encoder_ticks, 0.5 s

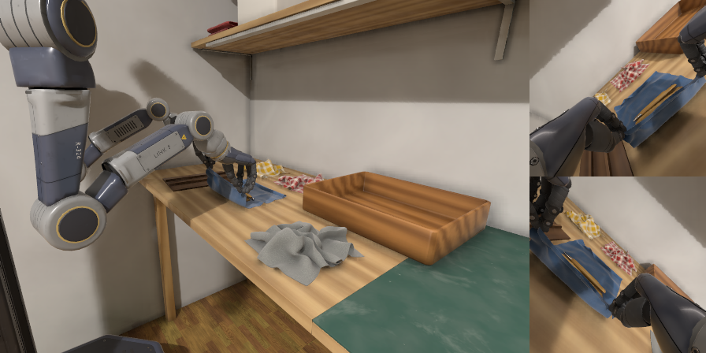R joints -47 1 32 113 -4 -66 5, 466 -103 825, 17 3 -98, 97 17 17, 0, tips 13 45 124, 21 47 124, 2 48 126, -13 47 122, -28 49 109. L joints -10 4 -5 115 -4 -72 5, 469 107 852, 17 -3 -99, -97 17 -17, 0, tips 14 -44 123, 23 -49 125, 6 -50 127, -12 -47 122, -28 -49 109. Torso joints 553. Base. Camera 74 -766 1070, 56 78 -27, 81 -58 1
1509,2056,2415,3329,1998,1294,2102,0,13,45,124,21,47,124,2,48,126,-13,47,122,-28,49,109,1938,2093,1991,3360,2007,1223,2102,0,14,-44,123,23,-49,125,6,-50,127,-12,-47,122,-28,-49,109,553,0,0,2048

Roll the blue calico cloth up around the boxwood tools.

1512,2059,2417,3328,2004,1294,2099,0,18,71,110,19,32,118,5,39,121,-13,47,122,-27,50,109,1939,2093,1991,3360,2008,1225,2102,0,19,-69,110,19,-32,118,5,-39,121,-12,-47,122,-28,-49,109,553,0,0,2048
